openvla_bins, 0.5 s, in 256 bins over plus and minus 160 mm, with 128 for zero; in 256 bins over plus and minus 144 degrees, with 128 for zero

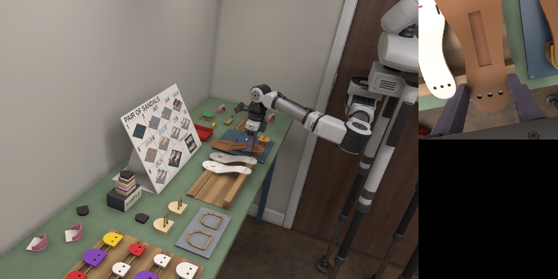R 168 25 1377, -11 88 46, 38 -39 84, 48. Base. Camera 761, 11 -88 -47

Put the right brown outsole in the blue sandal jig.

162 91 203 128 128 128 88 128 128 128
